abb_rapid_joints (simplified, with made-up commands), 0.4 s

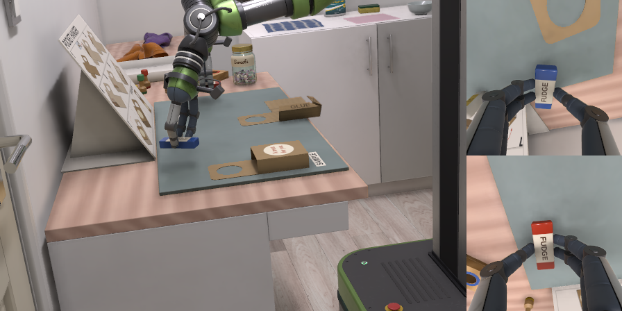R joints -8 20 62 -39 -92 -76, 571 -221 61, 0 0 -100, 7 100 0, 25, tips 0 -22 145, 12 21 147, -12 20 147. L joints 6 24 58 -35 -54 -104, 673 317 72, 19 -9 -98, 44 90 0, 25, tips 0 22 145, 12 -21 146, -12 -20 147. Torso joints 765. Base. Camera 682 1694 489, -8 -94 -32, -99 12 -10
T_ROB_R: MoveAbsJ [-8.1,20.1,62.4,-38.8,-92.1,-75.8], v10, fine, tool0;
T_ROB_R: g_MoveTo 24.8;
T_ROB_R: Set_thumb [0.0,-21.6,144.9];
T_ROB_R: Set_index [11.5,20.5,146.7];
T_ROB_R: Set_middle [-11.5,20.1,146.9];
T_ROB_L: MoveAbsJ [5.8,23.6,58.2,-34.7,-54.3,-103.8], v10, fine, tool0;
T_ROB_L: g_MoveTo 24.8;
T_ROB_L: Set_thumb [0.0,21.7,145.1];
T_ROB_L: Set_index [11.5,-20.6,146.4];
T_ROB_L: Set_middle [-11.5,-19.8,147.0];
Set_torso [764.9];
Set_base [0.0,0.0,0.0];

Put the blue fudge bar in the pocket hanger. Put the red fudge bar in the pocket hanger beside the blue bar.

T_ROB_R: g_MoveTo 10.0;
T_ROB_R: Set_thumb [0.0,-13.2,142.3];
T_ROB_R: Set_index [11.5,14.1,144.7];
T_ROB_R: Set_middle [-11.5,12.8,144.8];
T_ROB_L: MoveAbsJ [-1.5,13.0,78.0,-36.3,-68.6,-98.8], v200, fine, tool0;
T_ROB_L: g_MoveTo 9.9;
T_ROB_L: Set_thumb [0.0,14.2,142.9];
T_ROB_L: Set_index [11.5,-15.0,145.0];
T_ROB_L: Set_middle [-11.5,-12.9,145.1];
Set_base [0.1,-0.2,0.0];
